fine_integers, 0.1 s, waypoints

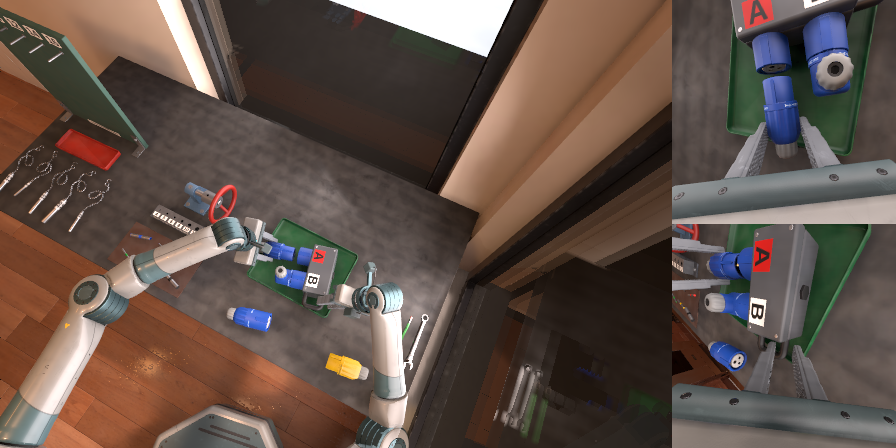R 692 -258 63, -4 58 -82, 5 -82 -58, 28. L 808 -37 45, 24 -20 -95, -97 -5 -24, 51. Camera 472 -341 1199, 38 10 -92, 28 -96 1
69193,-25756,6289,-25256,-765,286,2785,80796,-3728,4538,-22079,21436,-4980,5087

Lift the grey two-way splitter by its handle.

69186,-24884,5093,-25252,-759,268,2785,80810,-3877,4616,-22203,21352,-5061,4092
